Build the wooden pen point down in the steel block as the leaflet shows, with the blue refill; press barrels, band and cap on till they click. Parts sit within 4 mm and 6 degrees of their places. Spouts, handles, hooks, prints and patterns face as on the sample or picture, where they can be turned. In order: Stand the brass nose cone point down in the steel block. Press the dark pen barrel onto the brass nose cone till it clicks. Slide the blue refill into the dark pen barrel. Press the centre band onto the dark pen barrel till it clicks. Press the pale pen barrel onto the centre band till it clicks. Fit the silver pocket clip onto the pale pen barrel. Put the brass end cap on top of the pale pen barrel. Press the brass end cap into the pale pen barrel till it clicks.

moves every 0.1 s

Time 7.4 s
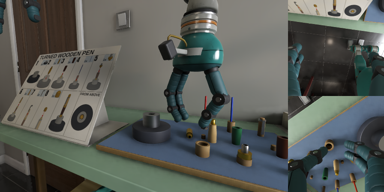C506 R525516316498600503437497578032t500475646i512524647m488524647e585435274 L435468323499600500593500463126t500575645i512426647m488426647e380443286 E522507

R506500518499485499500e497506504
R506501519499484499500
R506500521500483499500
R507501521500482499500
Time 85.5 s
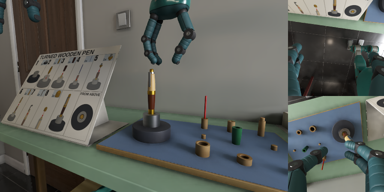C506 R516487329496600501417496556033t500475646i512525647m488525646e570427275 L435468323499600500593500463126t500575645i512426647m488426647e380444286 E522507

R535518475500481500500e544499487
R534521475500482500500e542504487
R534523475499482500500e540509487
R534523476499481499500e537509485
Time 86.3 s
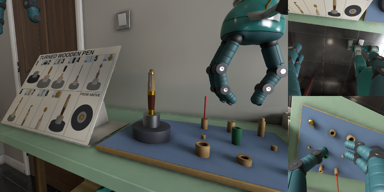C506 R544505309495600499400495505032t500475646i512524647m488524646e605433261 L435468323499600500593500463126t500575645i512426647m488426647e380444286 E522507

R532528477500482499500e528513480
R529529478499482500500
R526528481499483500500
R519525487500487499500
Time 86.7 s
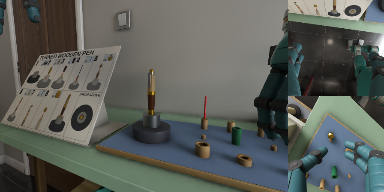C506 R557517298496600498403495478032t500475646i512524647m488524646e616440253 L435468323499600500593500463126t500575645i512426647m488426647e380444286 E522507

R511520493500492499500
R504511497500496500500
R501504499
hold
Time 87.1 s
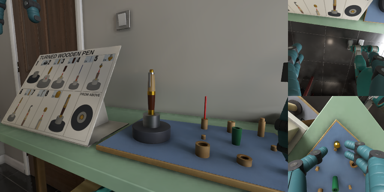C506 R562524295496600498406496467032t500475646i512524647m488524646e619443251 L435468323499600500593500463126t500575645i512426647m488426647e380444286 E522507

hold
R500506500t500505500i500495500m500496500
R500512500
R500513500t500505500i500495500m500495500
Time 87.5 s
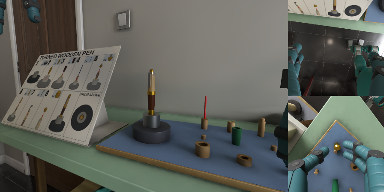C506 R562528295496600498406496467025t500479646i512521647m488521646e619444252 L435468323499600500593500463126t500575645i512426647m488426647e380444286 E522507

R500512500t500505500i500495500m500495500
R500507500t500505500i500495500m500496500
Rt500505500i500495500m500496500
Rt500505500i500495500m500495500
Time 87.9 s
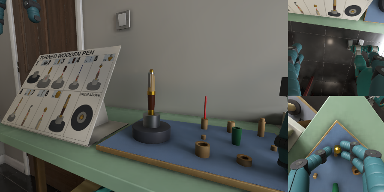C506 R562530295496600498406496467016t500484646i512516647m488517646e619446253 L435468323499600500593500463126t500575645i512426647m488426647e380444286 E522507

Rt500505500i500495500
Rt500505500i500495500m500495500
Rt500505500i500495500m500495500
Rt500501500i500495500m500498500
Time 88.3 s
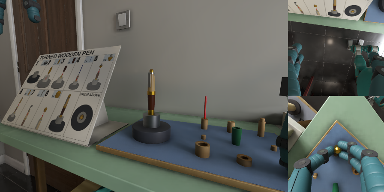C506 R562530295496600498406496467007t500488646i512511647m488513647e619446253 L435468323499600500593500463126t500575645i512426647m488426647e380444286 E522507

Rt500503499i500498499
R499499501t500506497i500496498m500496498
R498493502500501500500t500510495i500495497m500494497e497494501
R495485504500503500500i500494497e495488501
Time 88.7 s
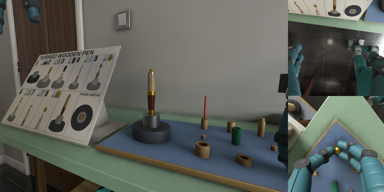C506 R561528296496600498405496468005t500490645i512510647m488512646e618445253 L435468323499600500593501463126t500575645i512426647m488426647e380444286 E522507

R486478510500508500500t500509496i500493497m500494497
R477473517500513500500m500493498
R470469522500515500500t500508497
R466467524500517500500
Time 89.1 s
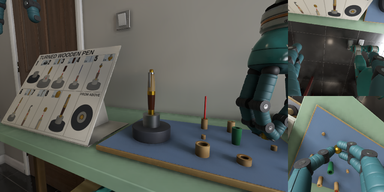C506 R551515304496600499401496488004t500490645i512510646m488512647e611439258 L435468323499600500593501463126t500575645i512426647m488426647e380444286 E522507

R465467525500518500500e467483521
R464468526500517500500e465482519
R464469526501517500500e464485518
R464469526501517500500e462487517
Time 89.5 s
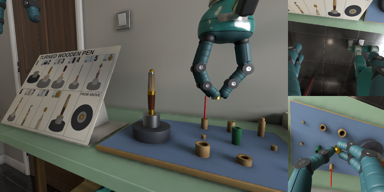C506 R535501316496600500401497515004t500490645i512510646m488512647e595432267 L435468323499600500593501463126t500575645i512426647m488426647e380444286 E522507

R465470526500517500500e460488515
R464470526500518500500e457490514
R463471526501518500500e455492512
R464472527501517501500e453495511
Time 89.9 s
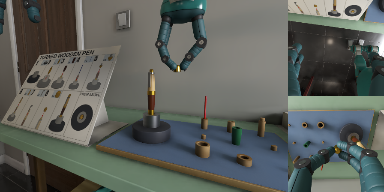C506 R519488328497600501409497541004t500490645i512510646m488512647e576428274 L435468323499600500593501463126t500575645i512426647m488426647e380444286 E522507

R467477525501515501500e452498510
R471483522501513500500
R480494515501510500500
R489503508500505500500
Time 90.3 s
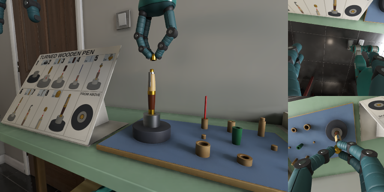C506 R508483336497600502417497556004t500490645i512510646m488512647e558428277 L435468323499600500593501463126t500575645i512426647m488426647e380444286 E522507

R497505504500502500500
hold
R500500500501500500500
hold
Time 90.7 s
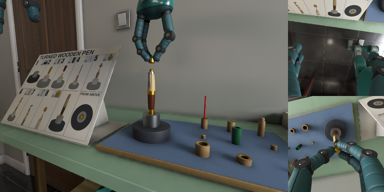C506 R507484336497600502418497557004t500490645i512510646m488512647e556430278 L435468323499600500593501463126t500575645i512426647m488426647e380444286 E522507

hold
R501505501504500501500
R501509500506500502500
R501509499504500501500
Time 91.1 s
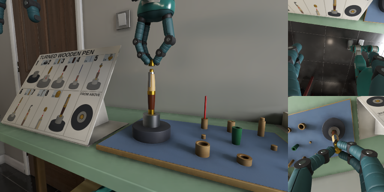C506 R507486336496600507418493556004t500490645i512510646m488512647e560429277 L435468323499600500593500463126t500575645i512426647m488426647e380444286 E522507

R500508499502500500500
R499508500
R500507500
R500504500
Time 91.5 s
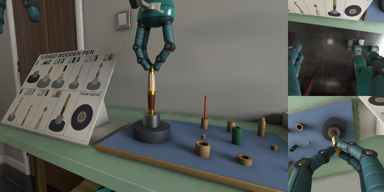C506 R507489336496600509418492556004t500490645i512510646m488512647e561429278 L435468323499600500593500463126t500575645i512426647m488426647e380444286 E522507

hold
hold
R500501500t500506498i500495499m500494498
Rt500502499i500498499m500498499
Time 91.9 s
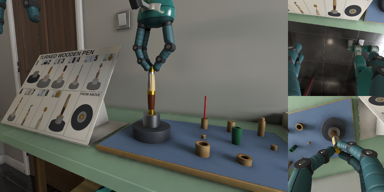C506 R507489336496600509418492556004t500490645i512510647m488512647e562430278 L435468323499600500593500463126t500575645i512426647m488426647e380444286 E522507

R500501500t500499500i500501500m500501500
Rt500498500i500502500m500502500
Rt500497500i500504500m500503500
R500503500499500500500t500496500i500504500m500504500
R498509502495500498500t500487500i500513500m500513500
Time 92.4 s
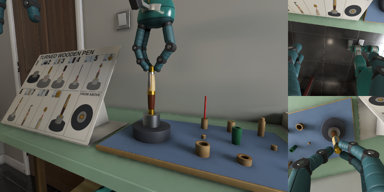C506 R507490336496600509418492556009t500487645i512513646m488514647e561430278 L435468323499600500593500463126t500575645i512426647m488426647e380444286 E522507

R497515504492500496500t500484500i500517500m500517500
R497523503493500497500i500514500m500512500e484516506
R499529501i500508500e495512505
R501527500i500502500m500501500
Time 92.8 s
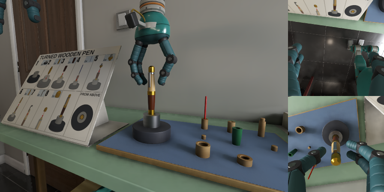C506 R506500337499600499418500557041t500471646i512529647m488529647e555437281 L435468323499600500593500463126t500575645i512426647m488426647e380444286 E522507

R500520500
R500511501
hold
hold
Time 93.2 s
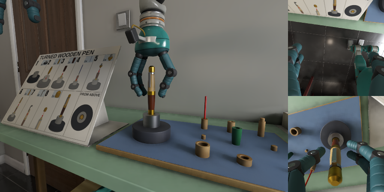C506 R506505337499600499418500557042t500470646i512529647m488529647e556439282 L435468323499600500593500463126t500575645i512426647m488426647e380444286 E522507

hold
hold
R500509500
R499518499
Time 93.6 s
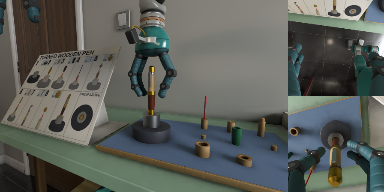C506 R506507337499600499418500557042t500470646i512529647m488529647e556440282 L435468323499600500593500463126t500575645i512426647m488426647e380444286 E522507

R499518499
R500513500
R500511500
R501511500
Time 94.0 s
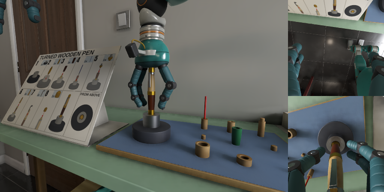C506 R506512337499600499418500557042t500470646i512529647m488529647e557443283 L435468323499600500593500463126t500575645i512426647m488426647e380444286 E522507

R501515500
R501519500
R500518499
R501517499498499499500
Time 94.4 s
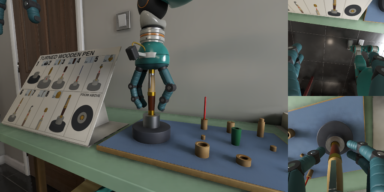C506 R506513338499600501418499557042t500470646i512529647m488529647e557444284 L435468323499600500593501463126t500575645i512426647m488426647e380444286 E522507

R501514499498494499500
R501510499499490499500e499501500
R501506499499488499500
R501503499499489500500
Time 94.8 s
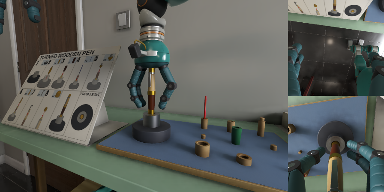C506 R506513337499600500413500548042t500470646i512529647m488529647e556443283 L435468323499600500593501463126t500575645i512426647m488426647e380444286 E522507

R501502499499493500500
R500502499
R500495500
R500485500
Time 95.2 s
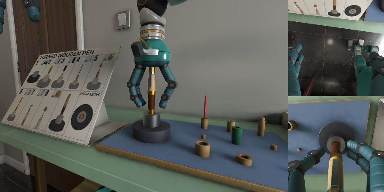C506 R506512337500600499409500541042t500470646i512529647m488529647e557443283 L435468323499600500593500463126t500575645i512426647m488426647e380444286 E522507

R500472499
R498462496t500496500i500504500m500504500
R493460485t500491500i500509500m500509500e500474490
R488463474t500491500
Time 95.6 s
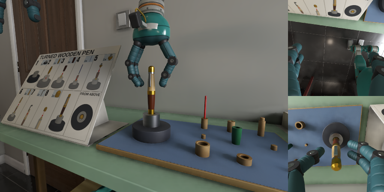C506 R506499335499600499409500541045t500469646i512530647m488531647e556435280 L435468323499600500593500463126t500575645i512426647m488426647e380444286 E522507

R485467466
R484471464
R487478470e502480489
R490485478e499484491
